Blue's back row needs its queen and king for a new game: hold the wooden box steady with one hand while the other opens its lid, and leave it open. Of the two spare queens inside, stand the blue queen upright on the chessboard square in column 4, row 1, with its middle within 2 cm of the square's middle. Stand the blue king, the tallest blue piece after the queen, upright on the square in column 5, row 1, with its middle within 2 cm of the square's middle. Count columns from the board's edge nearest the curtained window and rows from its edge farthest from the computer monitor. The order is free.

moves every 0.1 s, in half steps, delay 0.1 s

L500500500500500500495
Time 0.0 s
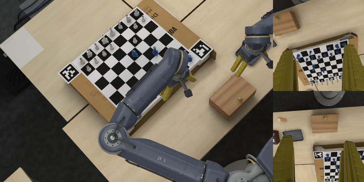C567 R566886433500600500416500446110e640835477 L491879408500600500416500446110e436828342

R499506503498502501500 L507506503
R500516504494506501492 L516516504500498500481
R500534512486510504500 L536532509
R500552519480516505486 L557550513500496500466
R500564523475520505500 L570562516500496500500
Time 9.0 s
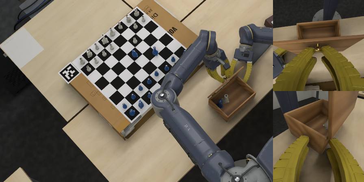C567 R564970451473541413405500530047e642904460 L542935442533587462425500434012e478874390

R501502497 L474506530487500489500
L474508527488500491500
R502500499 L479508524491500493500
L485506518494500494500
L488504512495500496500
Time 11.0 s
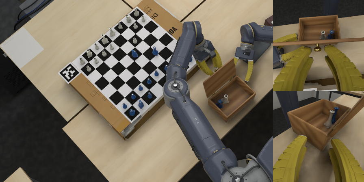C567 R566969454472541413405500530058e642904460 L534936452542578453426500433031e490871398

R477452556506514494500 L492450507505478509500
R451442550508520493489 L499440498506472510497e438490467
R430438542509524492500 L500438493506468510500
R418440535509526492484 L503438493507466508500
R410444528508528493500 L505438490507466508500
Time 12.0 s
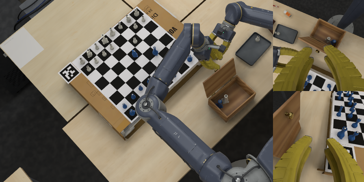C567 R529940475446555436426505567034e633892466 L535907446545588488473501404028e465866381

R398458517505530497500 L514518454504466500500e472560449
R397460520505530497496 L515536458506464499500e478566448
R396466518505530497500 L512546462506464499500e484568446
R394468517506530499500 L510550466506466499500e490570448
R394472517506530499500 L510554471505466497500
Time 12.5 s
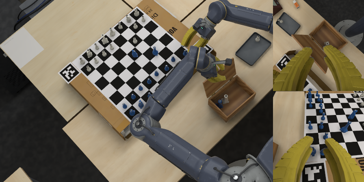C567 R501930480434560455447504584028e618888466 L538915435545589509506507400026e457882367

R394474517504530500500 L510558473507466496500
R393482515504530500500 L507558477509466495500
R391490516504530500500 L505558478508466493500
R397506515504528500500 L507560480507466491500
R409520515504526502500 L508560481507466491500
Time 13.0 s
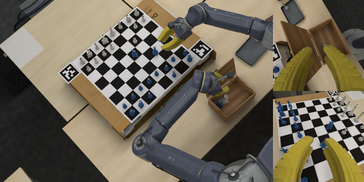C567 R472924484425562476471502596028e596883461 L540930428543585529538512408026e457900352

R434528511504522502500 L507560484508466490500
R460526508503516501500 L505560485508468490500
R483516503 L503560486508470490500
L503554489508472490500e538566431
R500504500 L502542492507478491500
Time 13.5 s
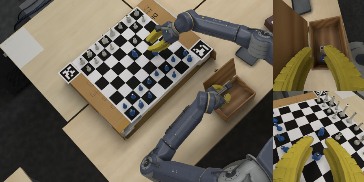C567 R460929487422561487484501599028e581883453 L542947424539579547565513425026e463919335

L501526497504486495500
L500514500503492498500
hold
hold
hold
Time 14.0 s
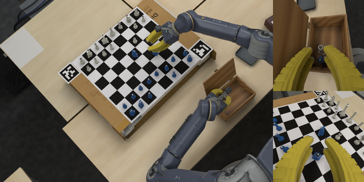C567 R460929487422561487484500599028e581883453 L542952423538576553572512432026e468927326

R501506502 L499504503498496501500e473470521
R501512502 L500510504498492504500e449438543
R499518503 L500516504498494504500e433406563
R501518502 L498518501497496502500e434394565
R501520502 L492512498e459428541
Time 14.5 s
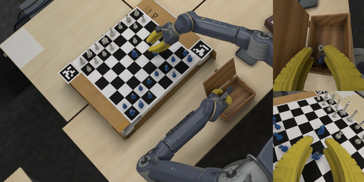C567 R460932487422561487484500599028e580884452 L543954424534577554575513435026e460915334

R501518502502502499500
hold
hold
hold
L500500500
R500502500500500500489 L500500500498500501485
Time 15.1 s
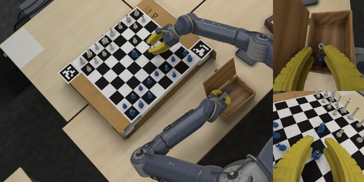C567 R460935487422562488484500599028e579885451 L542955424533578553575513435026e454906339

R500506500 L500502500495500503500
R500510500498498501500 L501506502493500504497
R500514500 L501514502491502505500
R500516500 L502522499491502505500
R500512500500500500507 L500524500
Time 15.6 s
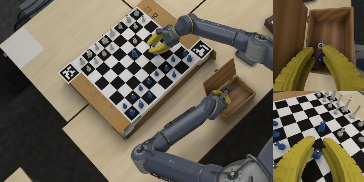C567 R460937487422561487483500599020e578886450 L542957424531581549574512434020e455905342

R500508500 L500524500
L500518500
L500510500
hold
hold
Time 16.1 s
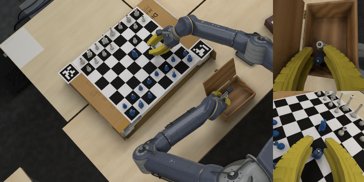C567 R460939487422561487483500599028e577886449 L542962424530582548574511434025e456907342

R500500500500500500472 L500498500500500500475
hold
hold
hold
hold
hold
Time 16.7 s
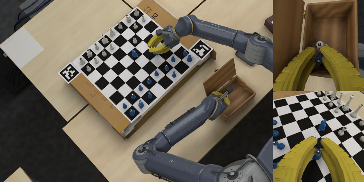C567 R460939487422561487483500599006e577886449 L542962424530582548574511434010e456907342

hold
hold
R500496500 L501496502
R501490502 L501488502
R501476502 L500466500
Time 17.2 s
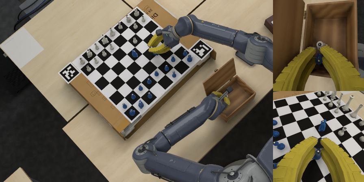C567 R460938487422561487483500599006e577886449 L542961424530582548574511434009e456907343

R500462500 L500446500
R500448500 L500428500
R500444500 L500422500
R500452500 L500438500e486458523
R501468497 L501460502
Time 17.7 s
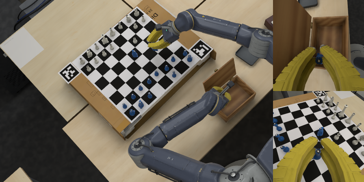C567 R460926487422561487484500599006e581882454 L542944424530582548574511434008e453899347

R502484499 L501480502
hold
hold
hold
R504500488500498500500
R509500472500492500500
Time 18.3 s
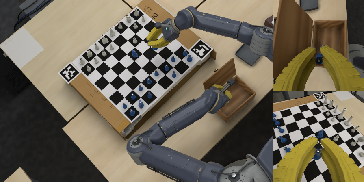C567 R460923487422561487483500599006e583880455 L542941424530582548574511434008e452895349

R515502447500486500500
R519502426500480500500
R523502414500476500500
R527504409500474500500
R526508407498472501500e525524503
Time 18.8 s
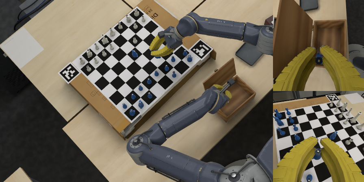C567 R463924474424561479472499596006e591884458 L542941424530582548574511434008e452895349

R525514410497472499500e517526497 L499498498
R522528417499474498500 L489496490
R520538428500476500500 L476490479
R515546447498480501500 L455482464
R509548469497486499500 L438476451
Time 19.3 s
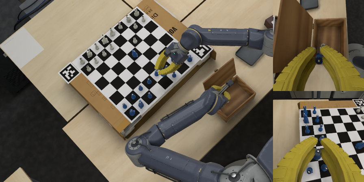C567 R470929449432562460449499586006e596890458 L539940422530582548574511434008e450894346

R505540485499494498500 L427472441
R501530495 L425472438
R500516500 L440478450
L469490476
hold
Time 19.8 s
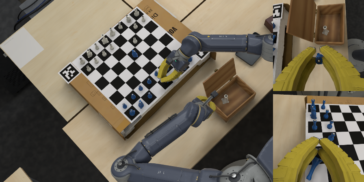C567 R472939444435562456444500583000e595895455 L522933408530582548574511434008e438885324

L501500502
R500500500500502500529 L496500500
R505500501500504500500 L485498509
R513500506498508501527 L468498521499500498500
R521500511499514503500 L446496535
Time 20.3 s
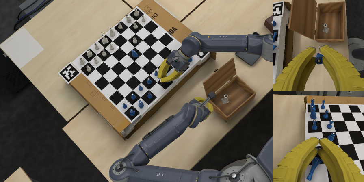C567 R472939445434562457445500584000e596895455 L519932408530582548574511434008e437884322

R529498513499520503522 L428492543498502497500
R532498514498524504500 L419492548497502495500
R533498515498524504496 L415492553498500497500
R532498514498522504500 L415494553496500498500
R529498513499520503500 L414494551496500498500
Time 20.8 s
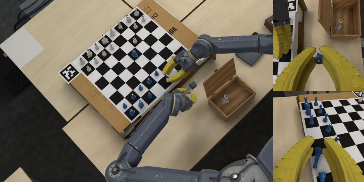C567 R480938448426559469462500592023e609899458 L501931420534582545574507433008e434878320

R521500508499516503500 L414496551496500498500
R512498504499510503500 L414498551498500497500
L415502553498500497500
L424508548496500498500
L439520539497500499500
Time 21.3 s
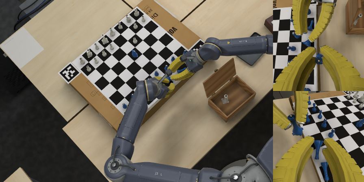C567 R484938450421557478473500596023e617902459 L477930434537583542573502432008e434874325

L457528526
L478532511500500500500
L495526503
L501518502
L500510500
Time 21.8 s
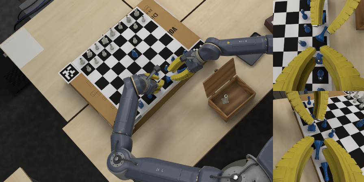C567 R484938450421557478473500596023e617902459 L468936440539583541573500431008e436876331

hold
hold
L500500500500500500518
hold
hold
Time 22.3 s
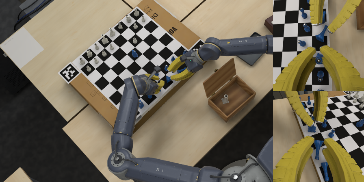C567 R484938450421557478473500596023e617902459 L468938440538583541573500432008e436877331

hold
hold
hold
hold
R498504501
R496508500
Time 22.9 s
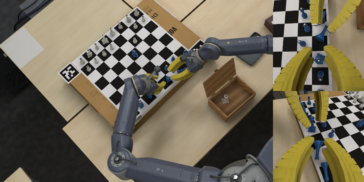C567 R484938450421557478473500596023e617902459 L468938440538583541573500432028e436877331

R492514498
R489520497500502500500
R491526496 L500494500
R495526499 L500484500
R497522499 L497466495
